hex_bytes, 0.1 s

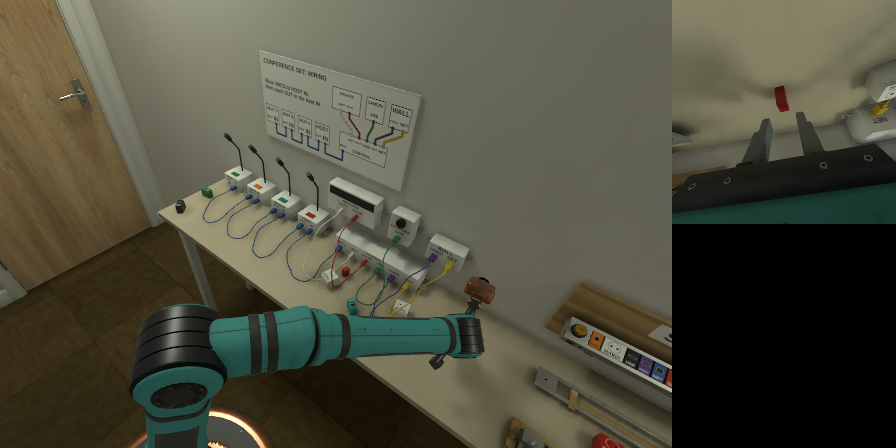R 375 810 479, 32 82 48, -83 -1 56, 34. Base. Camera 880, 3 65 76, 100 -5 0

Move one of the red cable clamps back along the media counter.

80E7FF8648327FA801B10800800800
